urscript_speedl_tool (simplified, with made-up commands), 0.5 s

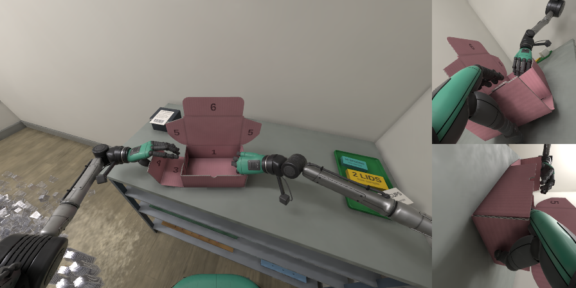R 99 503 387, -9 73 68, -100 -4 -9, 4, tips 15 32 125, 23 51 126, 4 52 124, -13 51 122, -28 51 109. L -184 473 376, 75 66 7, -66 75 -6, 96, tips 15 12 123, 21 -105 124, 4 -106 125, -13 -107 122, -27 -102 103. Base. Head 0 40. Camera 533, 0 70 71, 100 0 0

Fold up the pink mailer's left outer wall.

right: speedl(in_tool([0.000, 0.000, 0.000, 0.00, 0.00, 0.00]), a=5)
right: rq_move(255)
right: set_thumb([0.000, 0.000, 0.000])
right: set_index([0.000, 0.000, 0.000])
right: set_middle([0.000, 0.000, 0.000])
right: set_ring([0.000, 0.000, 0.000])
right: set_little([0.000, 0.000, 0.000])
left: speedl(in_tool([0.006, -0.046, 0.002, 0.13, -0.03, -0.03]), a=5)
left: rq_move(0)
left: set_thumb([0.000, 0.000, 0.000])
left: set_index([0.000, 0.000, 0.000])
left: set_middle([0.000, 0.000, 0.000])
left: set_ring([0.000, 0.000, 0.000])
left: set_little([0.000, 0.000, 0.000])
set_base([0.000, 0.000, 0.000])
set_head([0.00, 0.00])
